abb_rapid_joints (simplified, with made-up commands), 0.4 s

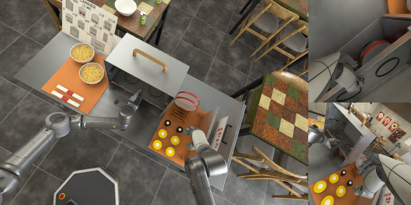R joints 81 65 -68 99 86 -57 19, 734 -222 308, 0 1 -100, 82 58 0, 39, tips 14 23 134, 25 78 135, 6 79 135, -12 79 132. L joints 51 27 -62 75 -1 -62 -99, 858 166 125, 98 16 11, -10 -4 99, 2, tips 17 -39 132, 24 -57 135, 7 -57 134, -11 -56 129. Torso joints 750. Base. Camera 482 -33 1077, 36 7 -93, 59 -79 17
T_ROB_R: MoveAbsJ [80.7,65.0,-67.7,99.1,85.7,-57.0,19.2], v10, fine, tool0;
T_ROB_R: g_MoveTo 39.3;
T_ROB_R: Set_thumb [14.1,22.9,133.7];
T_ROB_R: Set_index [25.1,78.2,135.1];
T_ROB_R: Set_middle [6.2,78.6,135.0];
T_ROB_R: Set_ring [-11.7,79.2,131.5];
T_ROB_L: MoveAbsJ [51.1,27.2,-61.7,74.6,-1.4,-62.2,-99.0], v10, fine, tool0;
T_ROB_L: g_MoveTo 2.1;
T_ROB_L: Set_thumb [16.9,-39.0,131.7];
T_ROB_L: Set_index [23.8,-57.3,135.0];
T_ROB_L: Set_middle [7.3,-57.3,134.1];
T_ROB_L: Set_ring [-10.6,-56.4,129.4];
Set_torso [750.4];
Set_base [0.0,0.0,0.0];

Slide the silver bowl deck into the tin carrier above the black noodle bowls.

T_ROB_R: g_MoveTo 39.1;
T_ROB_R: Set_thumb [13.8,23.6,133.9];
T_ROB_R: Set_middle [6.0,78.8,135.3];
T_ROB_L: MoveAbsJ [51.1,27.2,-61.7,74.6,-1.6,-62.2,-98.8], v10, fine, tool0;
T_ROB_L: g_MoveTo 15.7;
T_ROB_L: Set_thumb [15.9,-30.9,132.2];
T_ROB_L: Set_index [24.9,-67.1,134.9];
T_ROB_L: Set_middle [7.2,-68.0,133.9];
T_ROB_L: Set_ring [-10.6,-63.2,129.5];
Set_base [-0.2,-0.1,0.0];
